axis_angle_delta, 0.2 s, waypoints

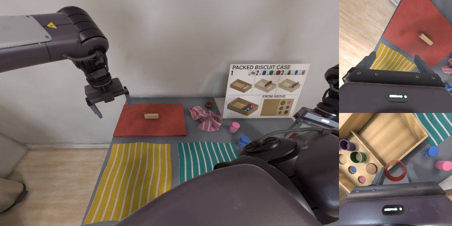R 59 -595 130, -13 28 -95, 91 42 0, 57. L 512 -10 198, 0 0 -100, 0 -100 0, 110. Base. Head -30 48. Camera 122 -43 536, 58 -33 -75, -50 -87 0

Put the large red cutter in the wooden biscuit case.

right position: -5.4 -2.8 -0.1; rotation: 0.02 0.00 1.00 16.4; gripper: 5.5
left position: 0.0 0.0 0.0; rotation: -0.79 -0.61 0.03 0.1
base: 0.0 0.0 0.0
head: 0.1 0.0
